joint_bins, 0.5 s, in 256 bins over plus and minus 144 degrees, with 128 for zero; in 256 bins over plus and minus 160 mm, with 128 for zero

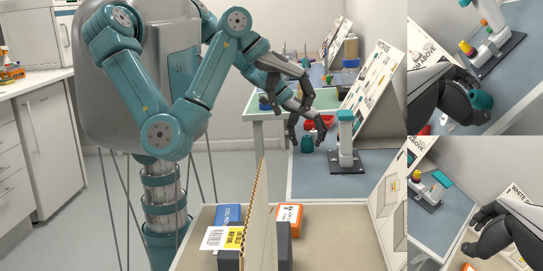R joints 39 22 -20 130 26 -112 27, 460 -176 205, 0 0 -100, 98 17 0, 35, tips 15 22 124, 24 72 125, 6 72 125. L joints 43 31 -68 116 9 -91 75, 441 112 32, 0 0 -100, -99 -11 0, 48, tips 15 -15 124, 24 -78 125, 6 -78 125. Torso joints 316. Base. Camera 670 -1121 450, -39 87 -29, 92 38 -11

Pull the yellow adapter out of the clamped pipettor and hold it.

132 120 112 119 119 133 136 95 128 128 128 128 128 128 128 128 128 132 134 132 134 138 131 119 127 128 128 128 128 128 128 128 128 128 128 128 128 128
